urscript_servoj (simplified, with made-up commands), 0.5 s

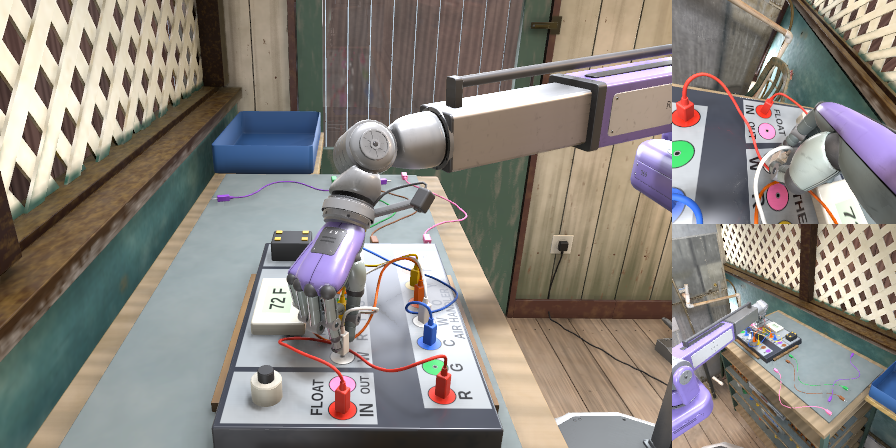R joints -21 86 203 29 -60 -39, 719 359 80, -12 9 -99, 59 81 0, 0, tips 15 35 122, 16 61 122, 6 36 87, -9 31 79, -18 32 70. Torso joints 686. Base. Camera 738 908 467, -2 -92 -40, -100 2 0
servoj([-0.3629, 1.4981, 0.203, 0.5148, -1.0477, -0.6858])
rq_move(255)
set_thumb([0.015, 0.035, 0.122])
set_index([0.016, 0.061, 0.122])
set_middle([0.006, 0.036, 0.087])
set_ring([-0.009, 0.031, 0.079])
set_little([-0.018, 0.032, 0.070])
set_torso([0.686])
set_base([0.000, 0.000, 0.0000])

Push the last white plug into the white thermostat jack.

servoj([-0.3629, 1.4984, 0.204, 0.5137, -1.0476, -0.6840])
set_thumb([0.017, 0.055, 0.113])
set_index([0.018, 0.045, 0.117])
set_middle([0.006, 0.033, 0.080])
set_ring([-0.009, 0.030, 0.072])
set_little([-0.016, 0.032, 0.064])
set_base([0.000, 0.000, -0.0002])
